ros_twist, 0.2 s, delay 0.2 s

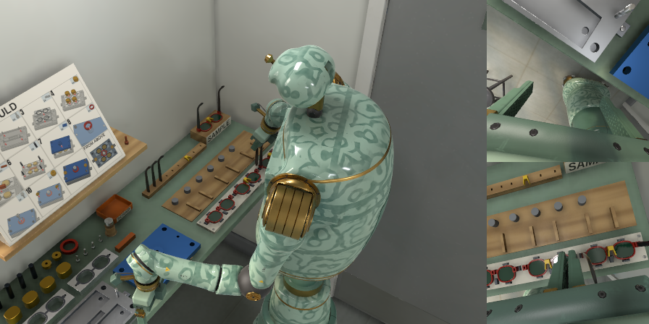R 267 -451 957, 40 -14 -91, -33 -94 0, 4. L 387 263 910, 0 0 -100, 0 -100 0, 110. Base. Camera -93 1138 2321, 18 -73 -66, -97 -26 1

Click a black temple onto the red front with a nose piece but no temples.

right_twist: {linear: {x: -0.002, y: 0.001, z: -0.040}, angular: {x: 0.00, y: 0.00, z: 0.00}}
right_gripper: {position: 0.000}
left_twist: {linear: {x: 0.000, y: 0.000, z: 0.000}, angular: {x: 0.00, y: 0.00, z: 0.00}}
left_gripper: {position: 0.110}
cmd_vel: {linear: {x: 0.000, y: 0.000}, angular: {z: 0.00}}
